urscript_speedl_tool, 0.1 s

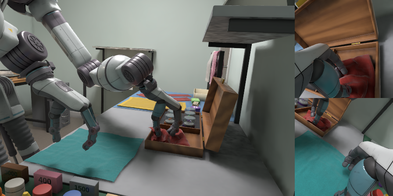R -191 240 524, 0 100 0, 98 0 -19, 75, tips 21 11 153, 30 105 155, 6 106 155. L 82 278 708, -1 100 -1, -92 -2 -38, 32, tips 21 -32 153, 30 -84 154, 6 -84 155. Camera 1096, 1 22 98, 100 -6 0

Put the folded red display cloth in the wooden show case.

speedl(in_tool([0.000, 0.000, 0.000, 0.00, 0.00, 0.00]), a=5) # right
rq_move(95) # right
set_thumb([0.000, 0.000, 0.000]) # right
set_index([0.000, 0.000, 0.000]) # right
set_middle([0.000, 0.000, 0.000]) # right
speedl(in_tool([0.004, -0.002, 0.027, -0.05, 0.01, -0.03]), a=5) # left
rq_move(187) # left
set_thumb([0.000, 0.000, 0.000]) # left
set_index([0.000, 0.000, 0.000]) # left
set_middle([0.000, 0.000, 0.000]) # left
